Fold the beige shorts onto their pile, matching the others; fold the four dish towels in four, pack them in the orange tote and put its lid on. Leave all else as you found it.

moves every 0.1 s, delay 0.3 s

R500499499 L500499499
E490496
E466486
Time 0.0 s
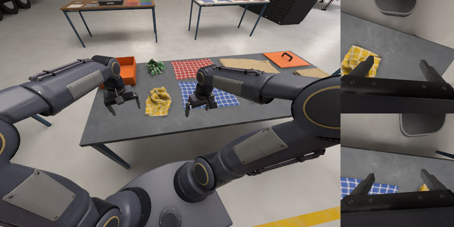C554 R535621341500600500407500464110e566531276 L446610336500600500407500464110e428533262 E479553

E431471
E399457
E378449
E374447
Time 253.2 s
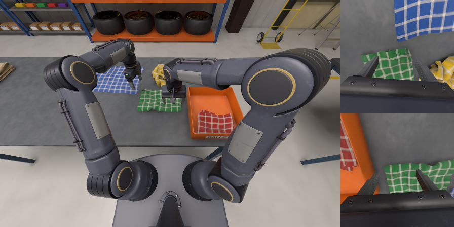C558 R503626345500600507400500500088e546531286 L447629388500600500532500595088e432552313 E500558

R490507507505500500500 L516504506501519500500
R490507506505500500500 L516504504501519500500
R490507505505500500500 L517504502500519500500
R490507505505500500500 L517504500499518499500
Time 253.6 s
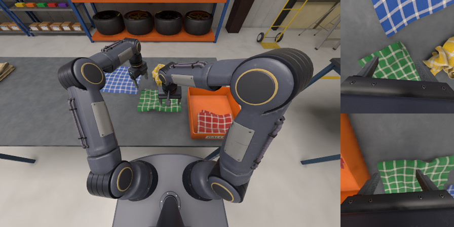C558 R498629349500599514400500500088e542532288 L454631392500600500556500583088e435556317 E500558

R490507505505500500500 L517505498498517499500
R490508505504500501500 L516506498497517499500
R491508505504500501500 L517506498497517499500
R491508505504500500500 L517507498497517499500
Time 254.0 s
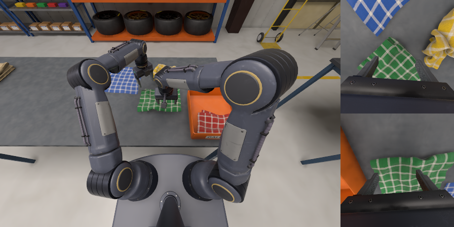C558 R494632352500598521400500500088e537533288 L460632393500600499576500564088e437558320 E500558

R491507504505500500500 L516508498497516499500
R492508504505500500500 L516509498497516498500
R492508504504500500500 L517509498497517498500
R492508504504500500500 L516509498497517499500
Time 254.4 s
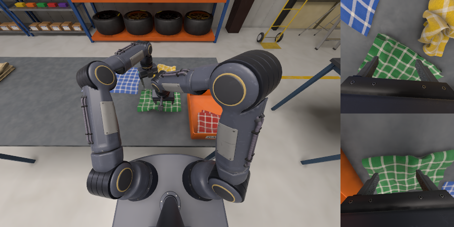C558 R490636354500596527400500500088e532535289 L467635392501600495590501544088e440562323 E500558

R492508504504500500500 L517510498497517499500
R492509503504500500500 L516510498497517499500
R493508502504500500500 L515509498498515499500
R496505501 L510506498499510499500
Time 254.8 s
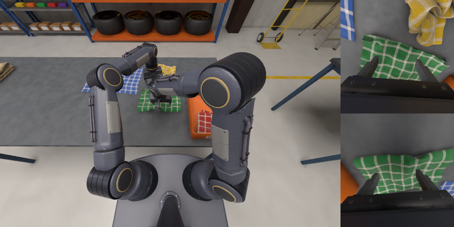C558 R486640356500595532400500501088e527536290 L474639392501599490598501521088e443567327 E500558

hold
hold
hold
R499507499 L504508499
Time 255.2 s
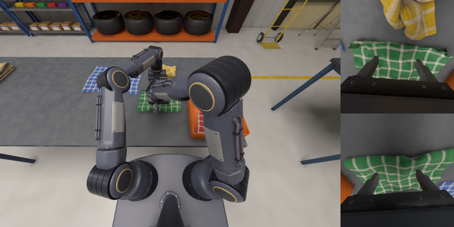C558 R483643357500593537400500500088e522538289 L479643392500599486600500500088e447572329 E500558

R497516499 L507516499
R497519499 L507519499
R498515499 L504515500
R499511499 L502512499
